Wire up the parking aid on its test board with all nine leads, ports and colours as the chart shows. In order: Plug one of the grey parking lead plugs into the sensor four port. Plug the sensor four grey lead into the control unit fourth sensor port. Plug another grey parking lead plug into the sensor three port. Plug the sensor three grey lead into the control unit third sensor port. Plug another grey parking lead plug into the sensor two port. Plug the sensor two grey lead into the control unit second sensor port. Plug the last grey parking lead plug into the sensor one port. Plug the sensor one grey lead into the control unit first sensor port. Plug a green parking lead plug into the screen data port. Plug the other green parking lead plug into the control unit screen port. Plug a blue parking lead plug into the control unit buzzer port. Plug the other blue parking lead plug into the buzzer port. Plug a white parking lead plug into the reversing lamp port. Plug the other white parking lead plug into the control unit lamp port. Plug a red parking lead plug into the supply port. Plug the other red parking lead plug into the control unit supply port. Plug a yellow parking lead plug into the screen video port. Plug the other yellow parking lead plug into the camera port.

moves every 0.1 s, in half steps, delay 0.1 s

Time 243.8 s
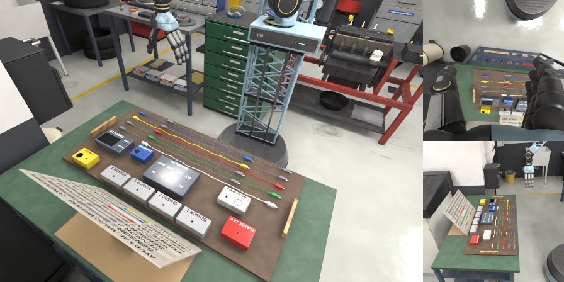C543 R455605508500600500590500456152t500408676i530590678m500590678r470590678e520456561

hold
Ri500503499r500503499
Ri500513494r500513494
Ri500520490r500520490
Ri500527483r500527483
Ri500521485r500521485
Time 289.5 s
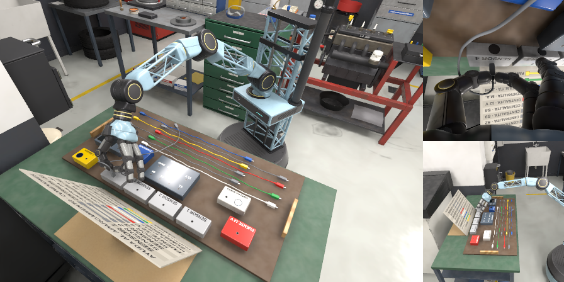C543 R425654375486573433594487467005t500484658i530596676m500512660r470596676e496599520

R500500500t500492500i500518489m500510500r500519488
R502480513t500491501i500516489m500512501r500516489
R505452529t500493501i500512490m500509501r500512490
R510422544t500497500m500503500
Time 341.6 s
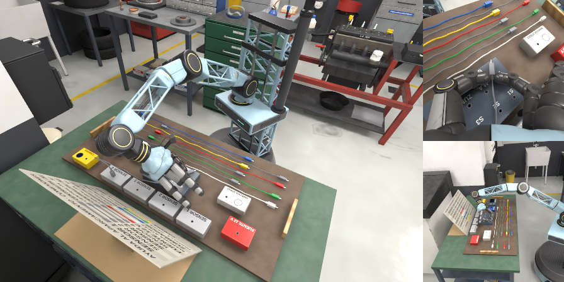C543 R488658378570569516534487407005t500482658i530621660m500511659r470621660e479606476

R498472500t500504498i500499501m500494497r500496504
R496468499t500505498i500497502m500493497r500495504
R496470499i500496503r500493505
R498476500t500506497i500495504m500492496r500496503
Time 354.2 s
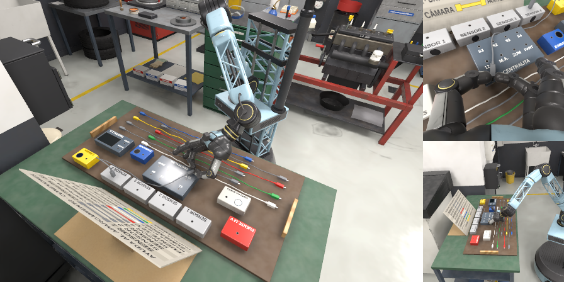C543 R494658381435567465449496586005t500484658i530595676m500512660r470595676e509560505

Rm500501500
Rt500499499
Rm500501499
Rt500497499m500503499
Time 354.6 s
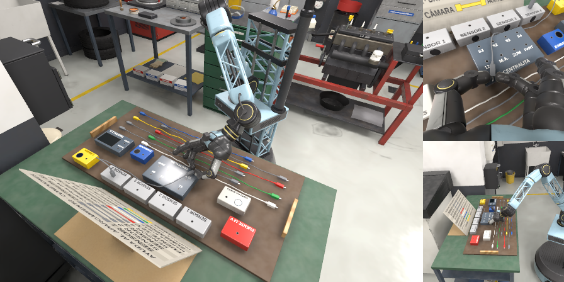C543 R494658382435567465449496586008t500482658i530595676m500514661r470595676e509560505

Rt500493500i500510495m500508499r500510495
Ri500517491m500508500r500519489
Ri500519489r500520488
Ri500515489r500518488
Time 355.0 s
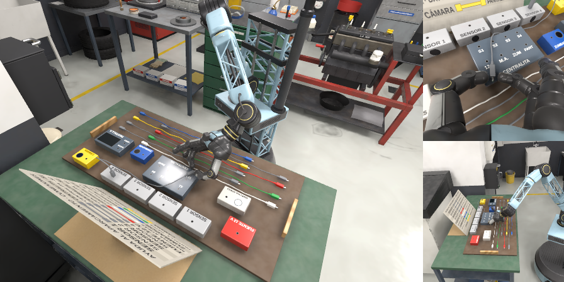C543 R494658382435567465449496586021t500476658i530607670m500521660r470608669e509560505

Ri500511491r500511492
Ri500509492r500507494
Ri500507495
R500496500t500501500i500504497r500505496
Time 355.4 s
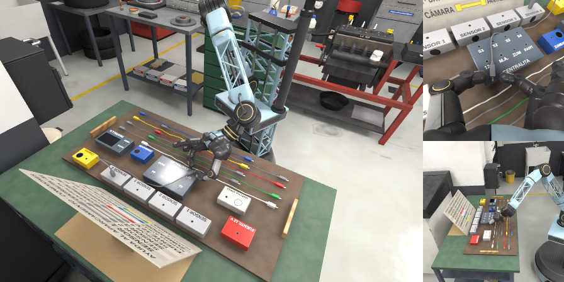C543 R494658382435567465449496586024t500475657i530622659m500522660r470621661e509560505

R498472500497502495500r500503497
R498448500494508489500r500503497
R498440502488518478500
R496452499481528468500
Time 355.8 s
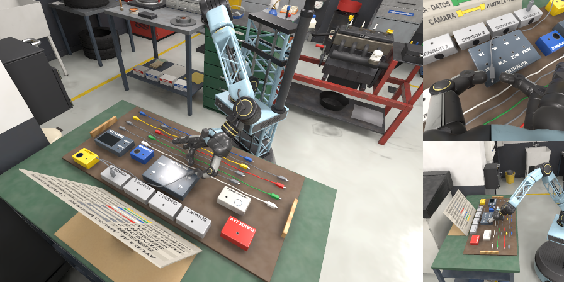C543 R494651381437570465452501588023t500476657i530624657m500522660r470624658e510557509

R494468497477538459500e483500517
R494480497477542455500e474508510
R494492497479544456500e473510505
R494492499481546456500
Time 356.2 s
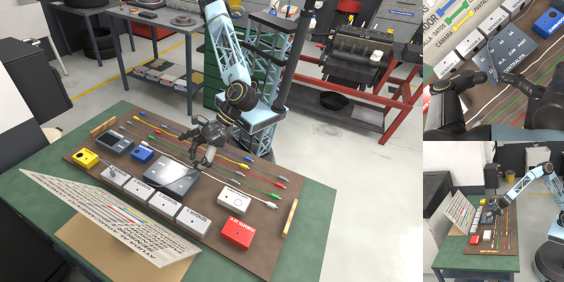C543 R493646381450581469481525595023t500476657i530624657m500522660r470624657e506558512

R496494497483548456500
R492496497487548457500
R494498499489550457500
R494496499491550458500
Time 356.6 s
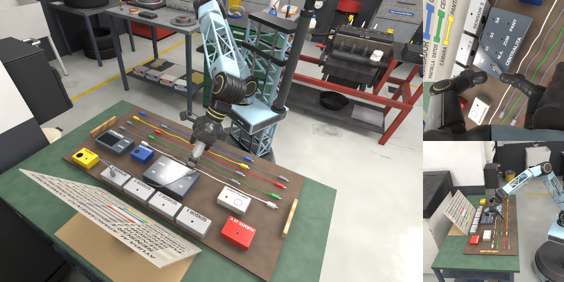C543 R493645381464589473519535592023t500476657i530624657m500522660r470624657e503559512

R494498499493552460500
R494498497497554461500
R496498497499554461500
R494500497501554462500e470526485
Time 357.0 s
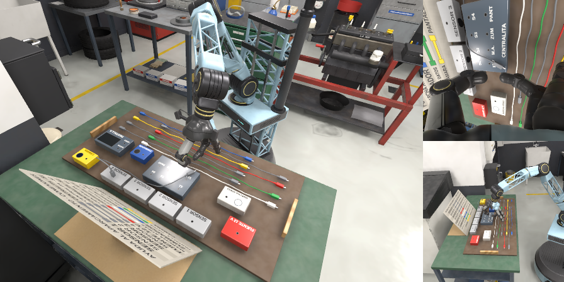C543 R492644380482596478560528574023t500476657i530624657m500522660r470624657e498562510

R492500499505554462500
R494500499507554463500
R496500497510554465500
R496500499512554466500
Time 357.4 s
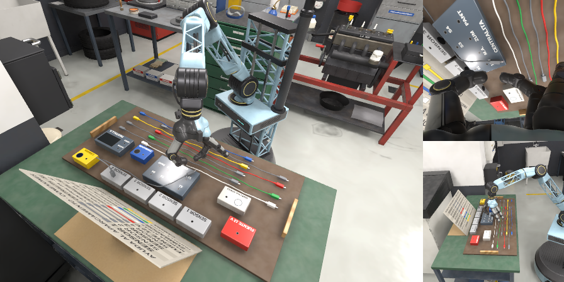C543 R492644380503599484592503540023t500476657i530624657m500522660r470624657e492568506

R494502497516554466500
R494502499518554467500
R494504497520554469500
R494504497524554470500
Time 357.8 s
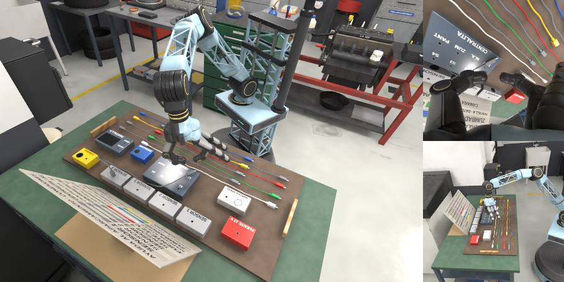C543 R491644380520598490598481506023t500476657i530624657m500522660r470624657e490573502

R496502497526554470500
R496504497528552470500
R496506499532550471500
R496508497533550471500
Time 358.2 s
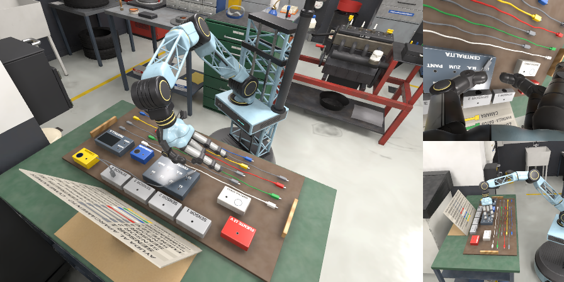C543 R491645379540592497583462459023t500476657i530624657m500522660r470624657e485581495

R494510497535550474500
R494510499537548474500
R496512497541544475500
R496516497543542475500
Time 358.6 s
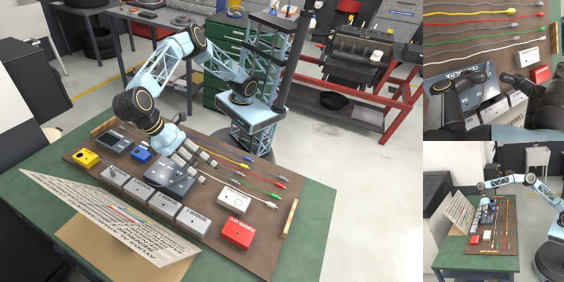C543 R490646379554584501558463428023t500476657i530624657m500522660r470624657e483586490

R496518497540538479500
R496522497536532482500
R498524498527524484500
R498526500520516489500
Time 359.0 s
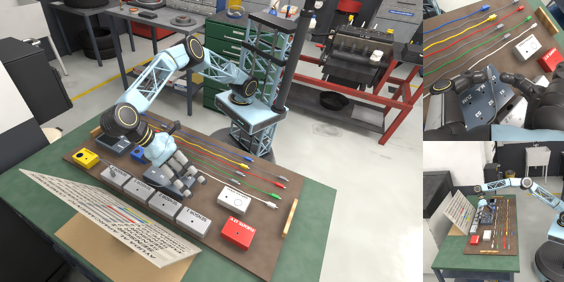C543 R490649378568573507531481407023t500476657i530624657m500522660r470624657e480595483

R498516502511508494500
R500506500
hold
hold
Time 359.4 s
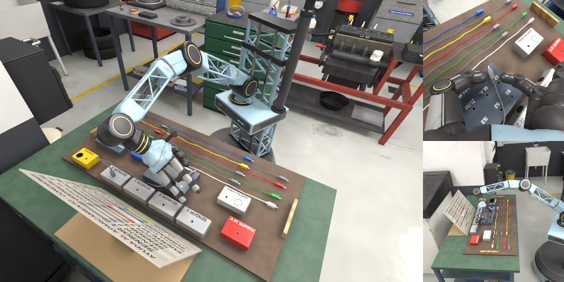C543 R490653378572569509523488403023t500476657i530624657m500522660r470624657e479599482

hold
R500508500500490500500
R500516498500480502500
R501528496500482500500
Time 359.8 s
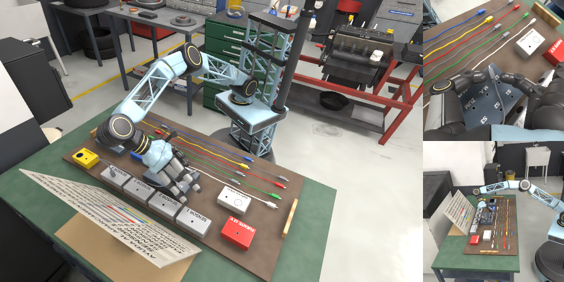C543 R490654378571569513529488405023t500476657i530624657m500522660r470624657e479602478

R500528500500490500500
R498522502
hold
hold
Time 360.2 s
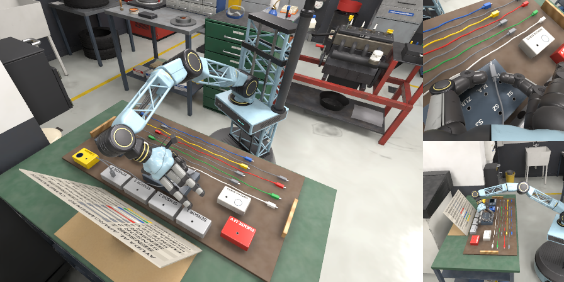C543 R489659378571569516533488406023t500476657i530624657m500522660r470624657e479605476

R500500500
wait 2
Rt500503501m500497500
R500500500500498500500t500504500m500495500
Rt500504500
Rt500504500m500495500
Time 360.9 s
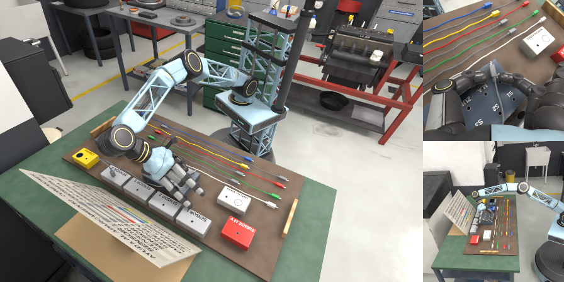C543 R490659378570569517534488407016t500479658i530624657m500518660r470624657e479605476

Rm500495500
Rt500503500m500495500
Rt500504500m500495500
Rt500504500m500495500
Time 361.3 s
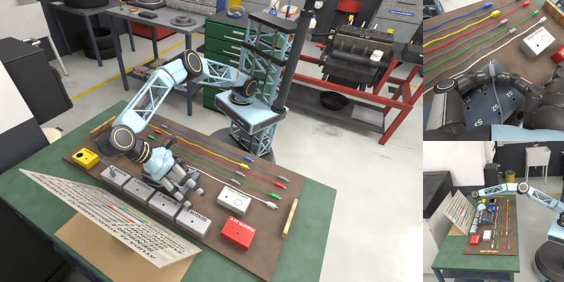C543 R489659378570569517534488407008t500482658i530624657m500513660r470624657e479605476

Rt500502498m500496497
Rt500507495i500495504m500487492r500494505
Rt500513491i500493506m500479485r500493506
Rt500514491i500492506m500478486r500492506
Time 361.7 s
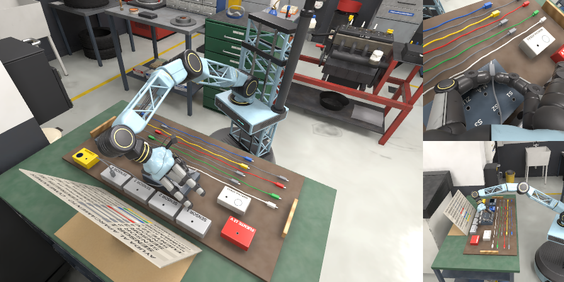C543 R489659378570569517534488407006t500483658i530622659m500511659r470622659e479605476

R500496500t500516490i500492506m500477486r500492506
R500490500i500492506r500492506
R500482500i500492505r500492505
R498476500i500492505r500492505
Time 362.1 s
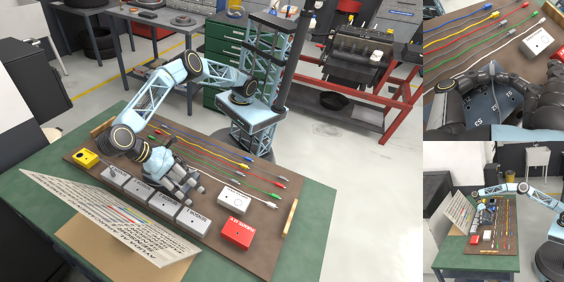C543 R489657378570569517534488407005t500483659i530611668m500511659r470610668e480605476

R496470497i500492505r500492505
R496468497t500516489i500492505r500492505
R498472500i500492505r500492504
R498478500i500493503r500493503
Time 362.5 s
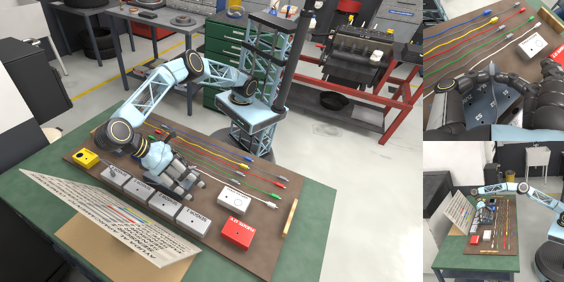C543 R489652378570569517534488407005t500483659i530602673m500511659r470602673e481605475

R500486500
Rr500497502
Ri500498501
hold
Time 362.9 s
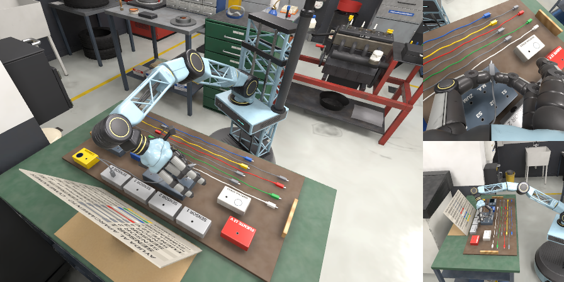C543 R489649378570569517534488407005t500483659i530596675m500511659r470596676e482604474

hold
R492476501489498504500t500514490m500481488r500499500
R482452501476494510500t500513491m500483490
R473432505464490518500t500512492m500484492e499440551
R469438505455488523500t500511492m500486492e500426567
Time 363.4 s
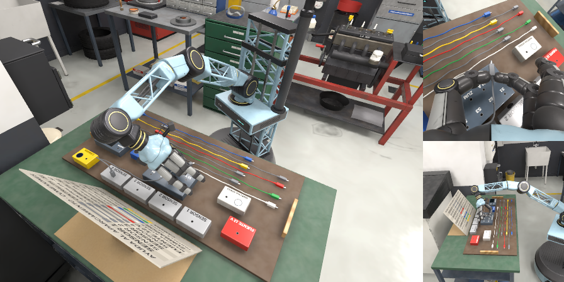C543 R486643378567574511537480410005t500483658i530595676m500511660r470594677e482598480

R465448504450484528500t500510493m500486492e506418582
R464460506445482533500m500486492
R464474506445480535500t500509494m500487492
R464484508447480537500
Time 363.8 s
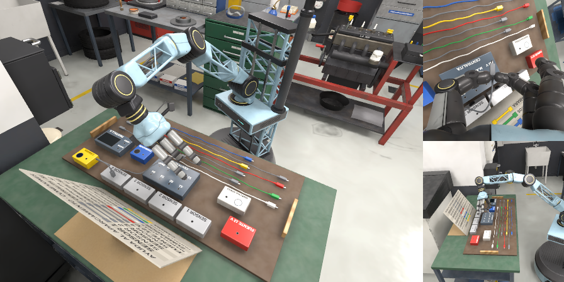C543 R479634378550586489554459426005t500484658i530595676m500511660r470594676e483581497

R464496506448480540500t500509495m500487493
R464502506450480542500
R464510506452480544500t500508495
R464516506453480547500
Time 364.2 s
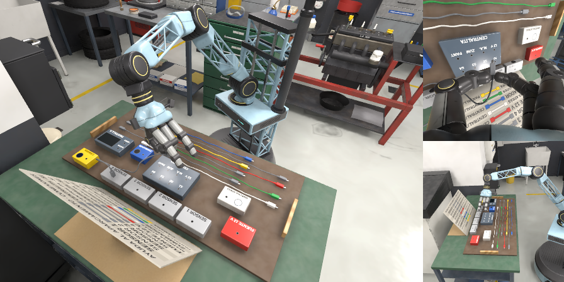C543 R472633378532589467573455449004t500484658i530595676m500511661r470594676e485571512

R464528506455480547500
R462536506457482547500
R462544506461484546500
R464546506468486541500
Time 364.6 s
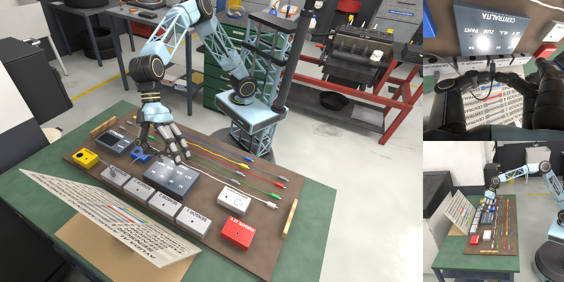C543 R463639378508580440593472475004t500484658i530595676m500511661r470594676e488562531

R471548505478490531500
R477544502484496520500
R487528502
R494512501497500504500
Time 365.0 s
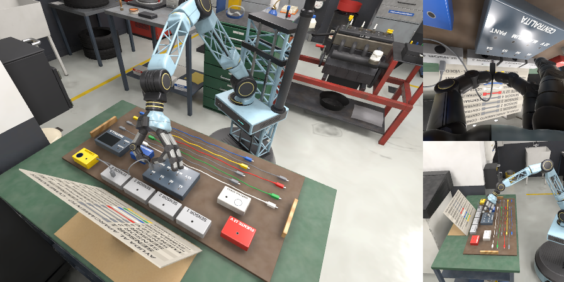C543 R457648379497571429598488484004t500484658i530595676m500511661r470594676e487562534

R500504500
hold
hold
hold
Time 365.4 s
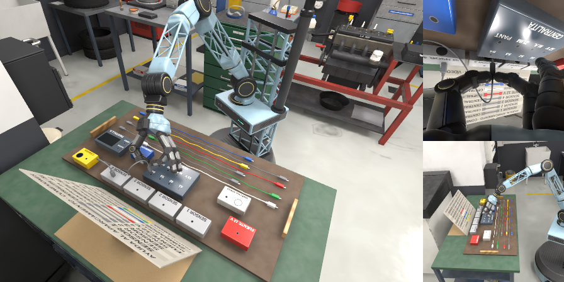C543 R457648379496571429598489484004t500484658i530595676m500511661r470594676e487562534

hold
hold
hold
hold
hold
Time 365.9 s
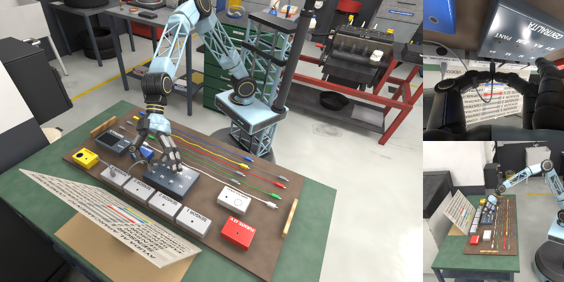C543 R457648379496571429598489484004t500484658i530595676m500511661r470594676e487562534

hold
hold
hold
hold
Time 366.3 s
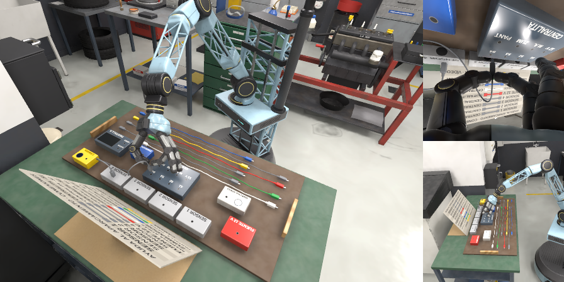C543 R457648379496571429598489484004t500484658i530595676m500511661r470594676e487562534

hold
hold
hold
hold
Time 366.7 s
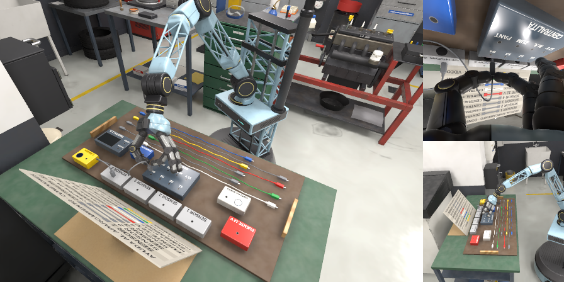C543 R457648379496571429598489484004t500484658i530595676m500511661r470594676e487562534

hold
Rt500507496m500487491
hold
hold
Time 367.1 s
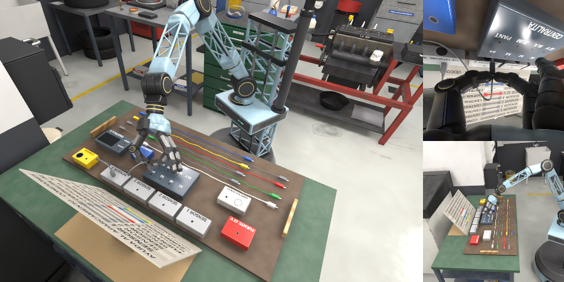C543 R457648379496571429598489484004t500484658i530595676m500511660r470594676e487562534

hold
hold
hold
hold
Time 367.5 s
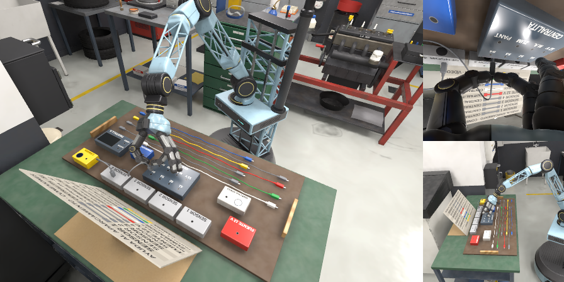C543 R457648379496571429598489484004t500484658i530595676m500510660r470594676e487562534

hold
hold
hold
hold
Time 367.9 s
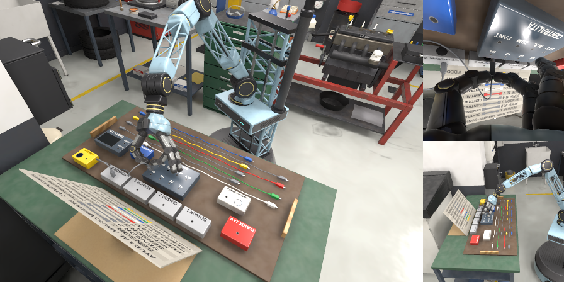C543 R457648379496571429598489484003t500483658i530595676m500510660r470594676e487562534

hold
hold
Rm500489493
hold
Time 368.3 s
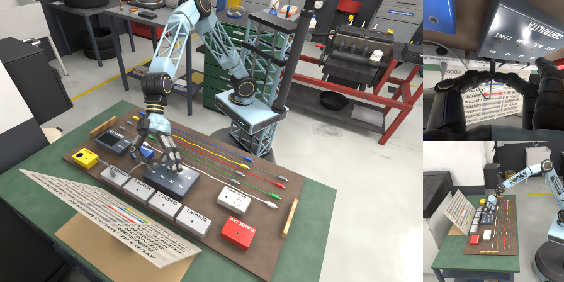C543 R457648379496571429598489484003t500483658i530595676m500510659r470594676e487562534

hold
hold
hold
hold
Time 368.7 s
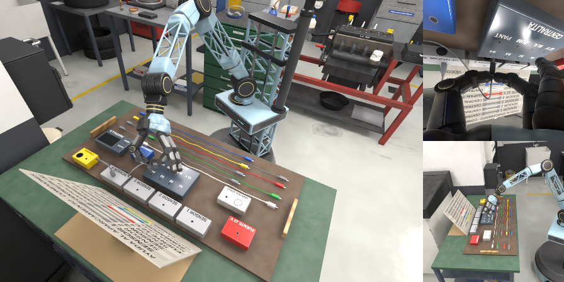C543 R457648379496571429598489484003t500483658i530595676m500510659r470594676e487562534

hold
hold
hold
hold
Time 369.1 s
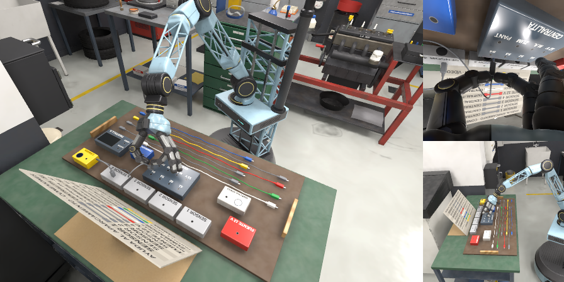C543 R457648379496571429598489484003t500483658i530595676m500510659r470594676e487562534

hold
Re509494495
Re516490493
R500500500498500502500e517490495
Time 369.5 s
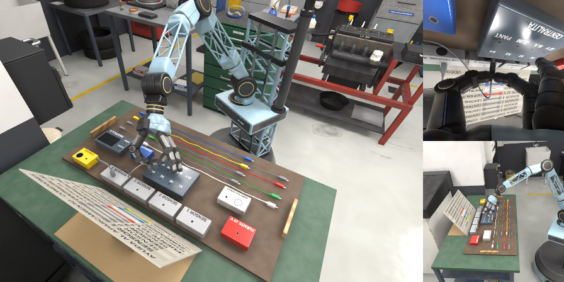C543 R457649379496571429598489484003t500483658i530595676m500510659r470594676e487562534

R497502504493500505500t500508495m500490495e511494506
R499504504486500510500
R499506504484500511500
R499506504486500510500t500510494m500489495
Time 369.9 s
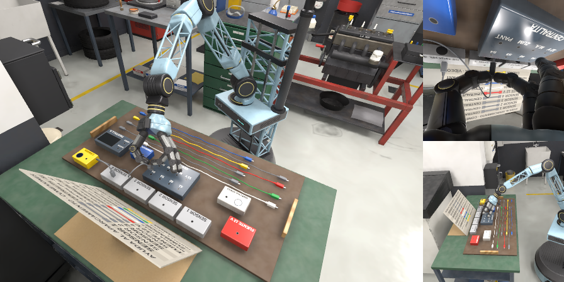C543 R457649379494567426598492484003t500483658i530595676m500509659r470594676e490560534

hold
R500502500t500507497m500491496
R500502500498500502500m500491496
Rt500506497
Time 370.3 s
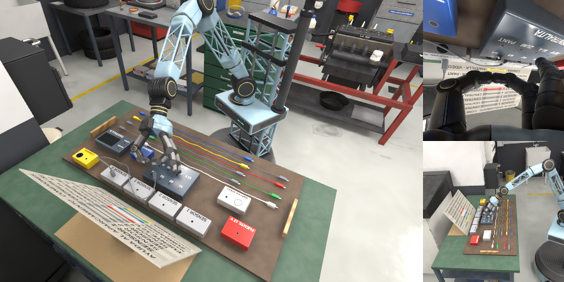C543 R457650379491562422599495485000t500487656i530595676m500506657r470594676e489560536

R500500502500500500500t500507497m500490495
hold
hold
Ri500498501m500491495r500498501
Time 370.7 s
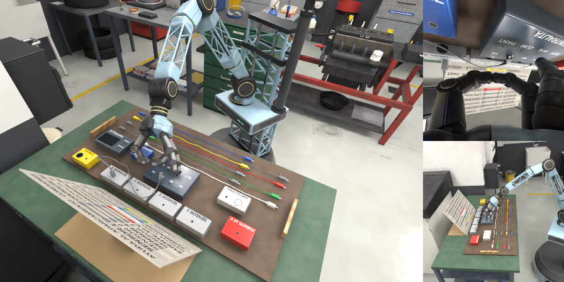C543 R457650379491561422599495485000t500488657i530595676m500505658r470594676e489560536

Rt500502499i500492503m500497499r500492503
Rt500499500i500497501m500501501r500497501
Ri500507497r500507497
R502498498506500499500t500498500i500512494m500502500r500512494
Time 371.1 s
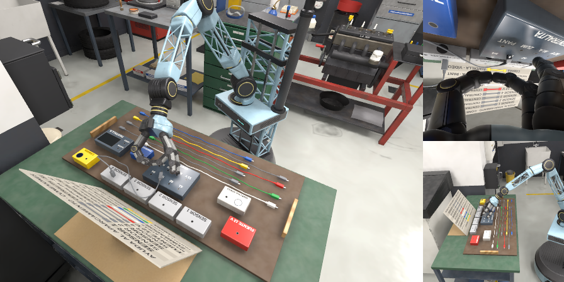C543 R457650379491561422599495485000t500487657i530590678m500507659r470590678e489560536

R509494495516498499500t500494500i500517491m500508501r500519490
R516492491529496499500t500489501i500521487m500514501r500521487
R518490489539494499500t500490500i500521486m500514501r500517489
R519492487547492498500i500516488r500513490
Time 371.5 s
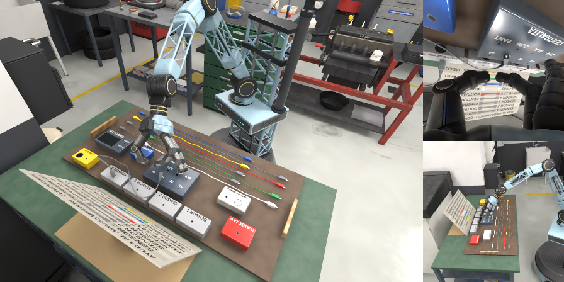C543 R459649378494574433599497487018t500478658i530616664m500519660r470615664e494559529

R519494487551492497500t500497500m500504500r500509493
R519498487550494495500r500506495
R519500487545494496500
R516504489539494497500t500501500m500499500
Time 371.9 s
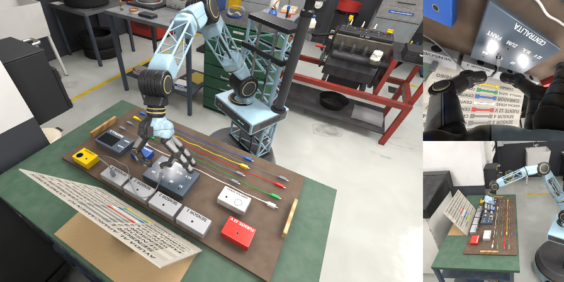C543 R463649376499591458600497491025t500475658i530624657m500523660r470624657e496562517

R514510490529496497500
R509512494519498497500t500501500
hold
R502502498504500501500
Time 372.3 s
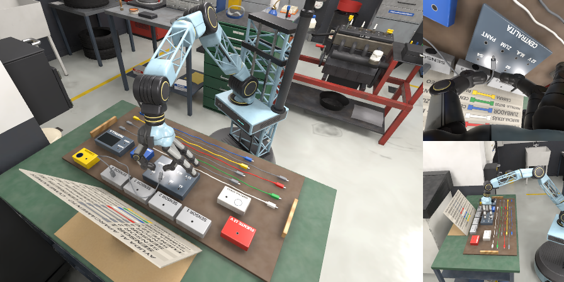C543 R466650375502597475600496494023t500476658i530624657m500522660r470624657e494568504

hold
hold
hold
hold
R500514502504496499500
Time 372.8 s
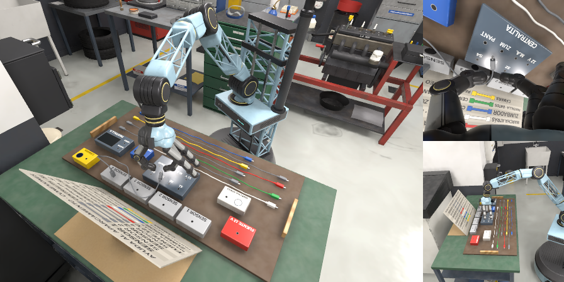C543 R466651375502597476600497494023t500476658i530624657m500522660r470624657e494569503

R500528502509494497500
R500538502513492496500
R500534502513492496500
R500530502
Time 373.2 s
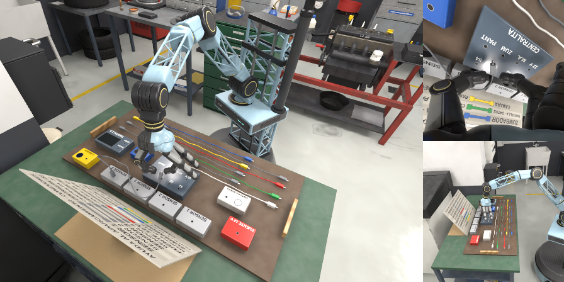C543 R466656376505598482600495498023t500476658i530624657m500522660r470624657e492573499

R500524500
R502512500
hold
R502502500
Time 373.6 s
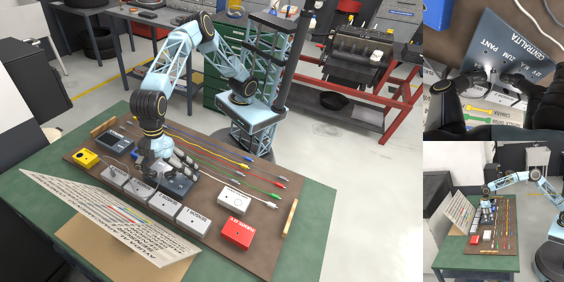C543 R466660376505599484600495499023t500476657i530624657m500522660r470624657e491574498

hold
Rt500500501
hold
Rt500501501m500498500
Rt500504500m500495500
Rm500495500
Rt500504500m500495500
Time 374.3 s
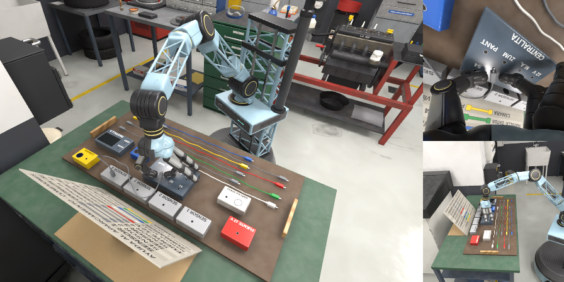C543 R466660376505599484600495499018t500478657i530624657m500519660r470624657e491574498

R500502500m500495500
Rt500503501m500495500
Rt500503501m500495500
Rt500499500m500499499
